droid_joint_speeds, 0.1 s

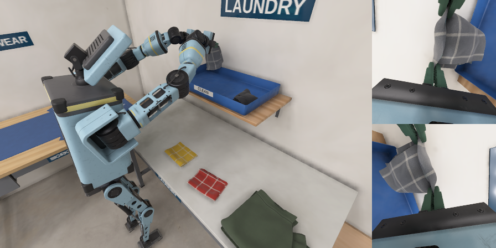R joints 112 5 -72 42 -130 52 -53, 757 -63 586, 93 17 -33, 33 1 94, 4. L joints 115 3 -79 40 53 -51 -49, 757 53 582, 93 -14 -34, -34 0 -94, 4. Torso joints 516. Base. Camera -100 -859 860, 48 65 -59, 78 -63 -6

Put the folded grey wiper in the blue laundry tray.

[-0.11, -0.10, -0.05, -0.24, -0.12, -0.35, -0.01, 1.00, -0.13, -0.19, -0.02, -0.40, -0.10, 0.37, -0.07, 1.00, 0.000, 0.000, 0.000, 0.00]
